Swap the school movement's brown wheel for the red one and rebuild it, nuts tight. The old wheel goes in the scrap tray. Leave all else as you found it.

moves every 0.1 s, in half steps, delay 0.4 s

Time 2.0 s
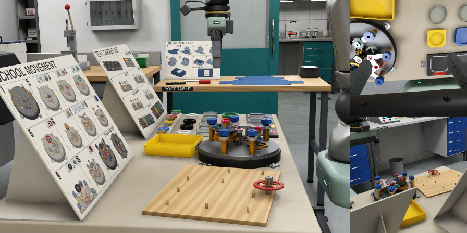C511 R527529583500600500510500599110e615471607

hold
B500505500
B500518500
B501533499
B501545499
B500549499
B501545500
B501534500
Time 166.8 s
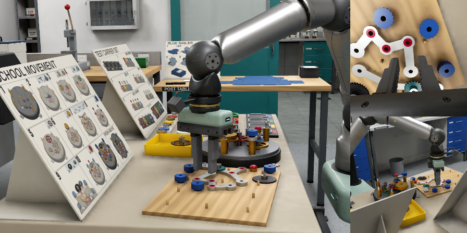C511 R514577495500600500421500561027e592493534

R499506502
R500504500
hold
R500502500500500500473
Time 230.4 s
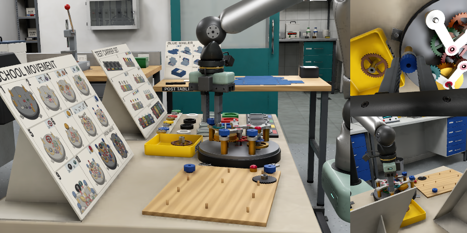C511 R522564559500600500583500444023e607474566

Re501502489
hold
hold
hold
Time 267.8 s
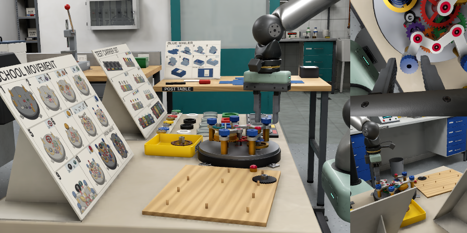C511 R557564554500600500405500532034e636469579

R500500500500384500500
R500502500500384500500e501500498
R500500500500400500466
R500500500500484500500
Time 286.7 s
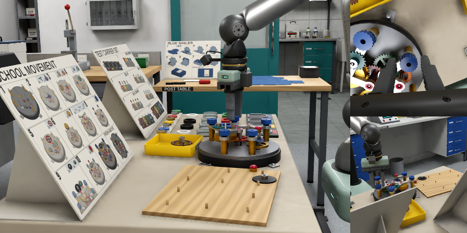C511 R537562566500600500551500586034e619470584

R508494396500486500500
R509500390500486500500
R511504391500486500500
R510510393498488499500
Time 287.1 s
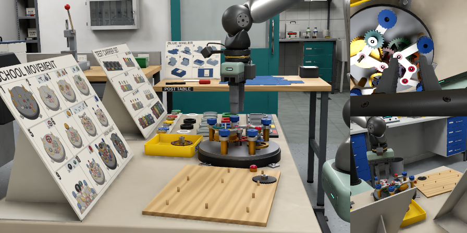C511 R538557558500600500544500590028e620470582

R510514393497488501500
R507520394499488502500e428522488
R509524395500488500500
R508534396498486499500
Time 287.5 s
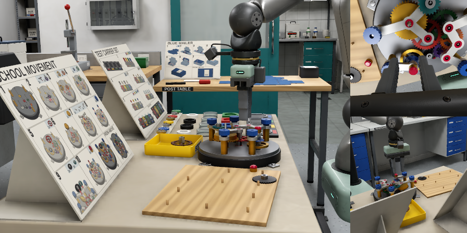C511 R540557534500600501534499594028e612471582

R511544404497486501500
R508552423499486502500
R504554444500486500500
R501546471498490499500
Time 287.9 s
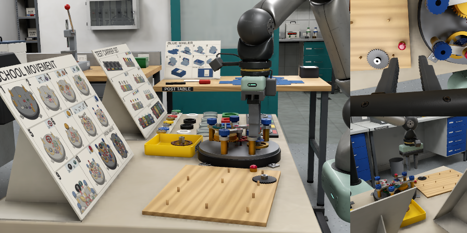C511 R543562508500600501524499597028e596476578

R501532489497494501500
R501514498499496502500
hold
hold
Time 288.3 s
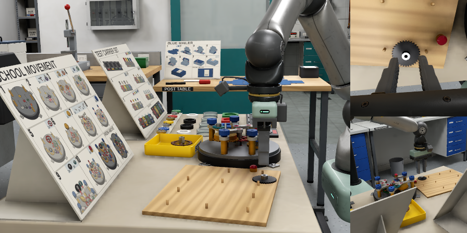C511 R545572493500600501514499599028e583483569

hold
R502502501
R504504502
R502510501
R500516500
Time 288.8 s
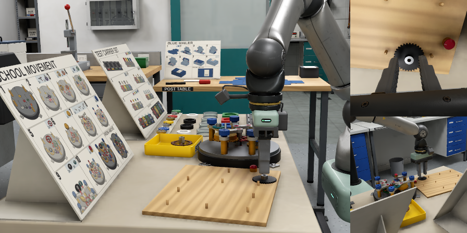C511 R545576492500600500511500599028e581485568

R500516500
R500510500
R500506500
R500504500
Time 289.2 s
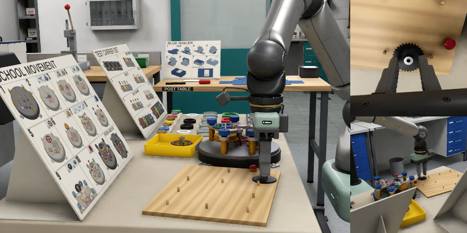C511 R545577492500600500511500599028e581485568

hold
R500500500501498498472
hold
R500500500500500500500
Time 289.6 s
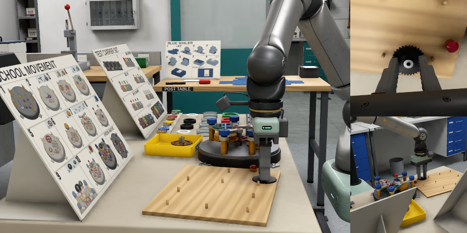C511 R545580492500600500511500599028e581485567

hold
hold
hold
R499484502
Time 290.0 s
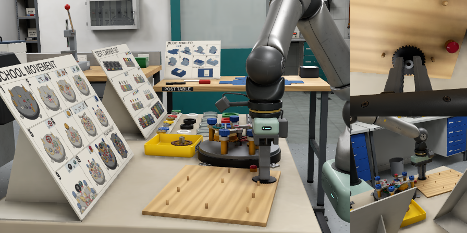C511 R545580492500600500510500599013e580486567

R497464505
R494442521e520482526
R488430541
R481430564
R475440579
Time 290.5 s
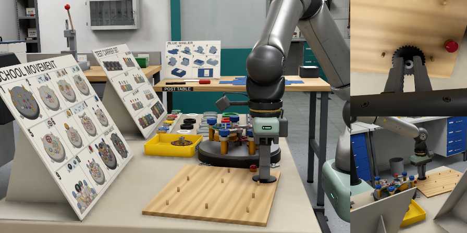C511 R545580492500600500510500599013e581485567

R470454590
R470464595
R469474596
R469480596
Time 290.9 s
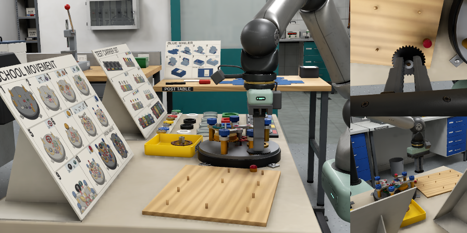C511 R542564501500600500510500599013e588480575

R471492591
R476502582
R482510556e504500518
R489516530
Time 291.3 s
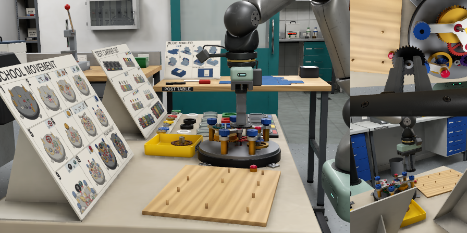C511 R535556521500600500510500599013e598475583

R494512512
hold
hold
R500510500
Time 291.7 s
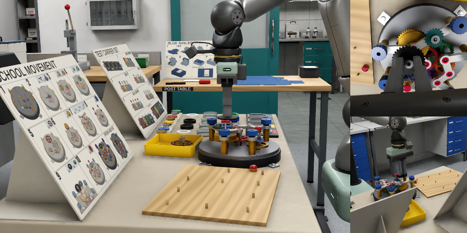C511 R530556538500600500510500599013e602473587

R500522500
R500526500
R501522498
R501516498
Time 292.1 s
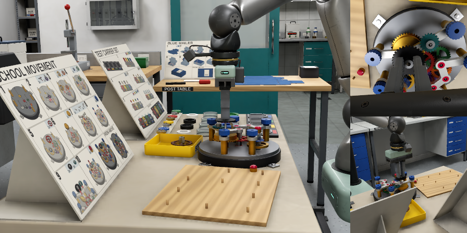C511 R529557540500600500510500599013e602474588

R500510500
R500506500
hold
hold
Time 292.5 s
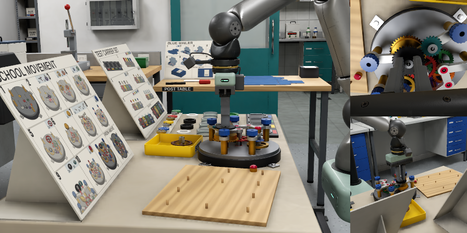C511 R529562540500600500510500599013e600474588

R500502500500500500515
hold
hold
hold
R500490500
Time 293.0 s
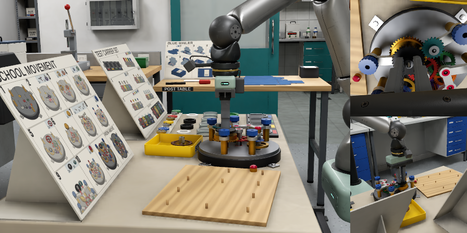C511 R529564540500600500510500599013e599475588

R500476500
R504466493
R508462480
R516464456
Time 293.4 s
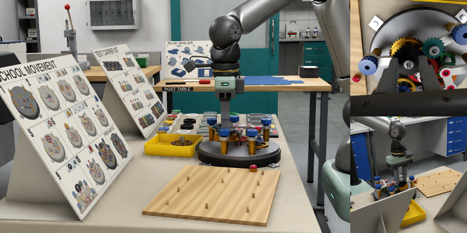C511 R529564540500600500510500599028e599475588

R526472432
R532488415
R535506410
R532532415
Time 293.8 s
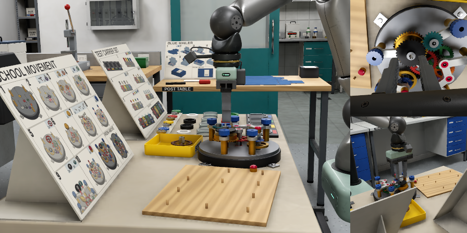C511 R530558539500600500511500599028e602474587

R528556427
R520570447
R512574468e461518489
R506562483e467516494
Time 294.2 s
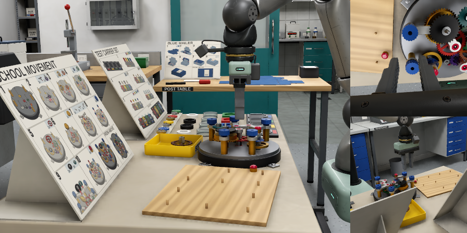C511 R537554521500600501510499599028e599475582

R504546493
R501526498
hold
hold
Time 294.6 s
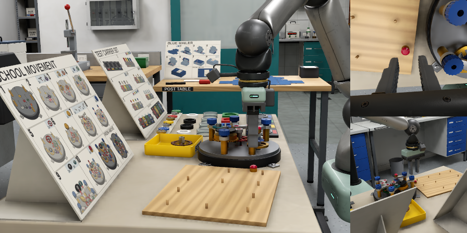C511 R541569509500600501510499599028e590479578

R500500500
hold
hold
R498502499
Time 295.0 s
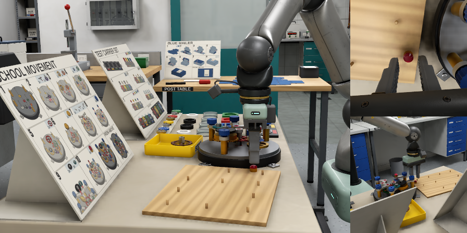C511 R542575508500600500510500599028e587480577

R498510499
R500520500
R500524500
R500518500
R500512500
R500508500
